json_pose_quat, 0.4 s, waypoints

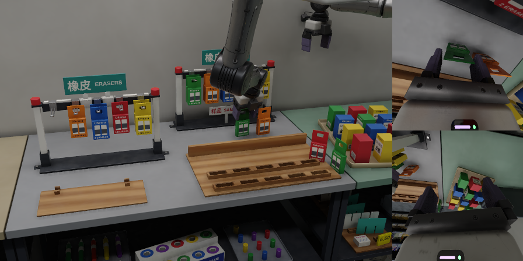R 431 -329 1155, 0 1 -100, 8 -100 -1, 94. L 397 18 947, 34 -3 -94, -11 -99 0, 60. Base. Camera -835 868 1583, 80 -42 -43, -46 -89 0
{"right": {"position": [0.431, -0.329, 1.155], "rotation": [0.004, -0.999, -0.038, -0.002], "gripper": 0.094}, "left": {"position": [0.397, 0.018, 0.947], "rotation": [0.008, 0.983, -0.055, 0.173], "gripper": 0.060}, "base": [0.000, 0.000, 0.000]}

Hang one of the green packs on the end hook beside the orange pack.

{"right": {"rotation": [0.003, -0.999, -0.037, -0.002]}, "left": {"position": [0.397, 0.018, 0.951], "gripper": 0.049}}
